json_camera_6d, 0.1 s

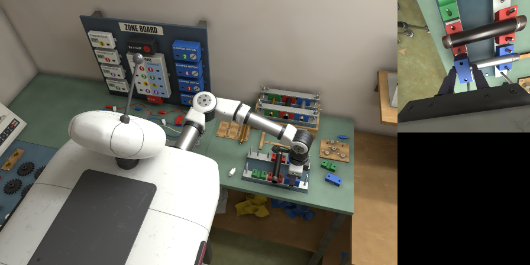R 372 175 1278, 8 64 76, 29 -75 60, 39. Base. Camera 2034, -8 -64 -76
{"arm": {"position": [0.372, 0.175, 1.278], "rotation": [-0.953, -0.171, 0.249, 0.291, -0.748, 0.597], "gripper": 0.039}, "base": [0.000, 0.000, 0.000]}

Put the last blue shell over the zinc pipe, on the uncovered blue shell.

{"arm": {"position": [0.372, 0.166, 1.267], "rotation": [-0.953, -0.170, 0.251, 0.291, -0.747, 0.598], "gripper": 0.044}, "base": [0.000, 0.000, 0.000]}
